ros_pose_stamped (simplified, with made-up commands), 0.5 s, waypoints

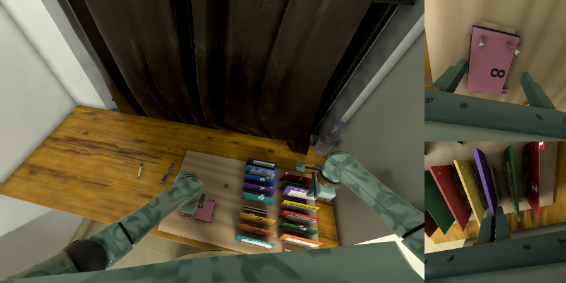R 332 -394 864, 0 0 -100, 95 -30 0, 4. L 347 38 803, 8 -4 -100, 94 -32 9, 91. Base. Camera 96 -6 1541, 60 -5 -80, -9 -100 0
right_pose: {position: {x: 0.3324, y: -0.3943, z: 0.8642}, orientation: {x: 0.806, y: 0.591, z: 0.001, w: 0.001}}
right_gripper: {position: 0.0038}
left_pose: {position: {x: 0.3473, y: 0.0384, z: 0.8032}, orientation: {x: 0.811, y: 0.583, z: 0.023, w: 0.039}}
left_gripper: {position: 0.0915}
base: {forward: 0.0000, left: 0.0000, turn_left: 0.000}

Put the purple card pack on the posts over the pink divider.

right_pose: {position: {x: 0.3443, y: -0.3402, z: 0.9310}, orientation: {x: 0.820, y: 0.571, z: -0.017, w: -0.029}}
right_gripper: {position: 0.0000}
left_pose: {position: {x: 0.3548, y: 0.0014, z: 0.8411}, orientation: {x: 0.807, y: 0.545, z: 0.112, w: 0.199}}
left_gripper: {position: 0.0965}
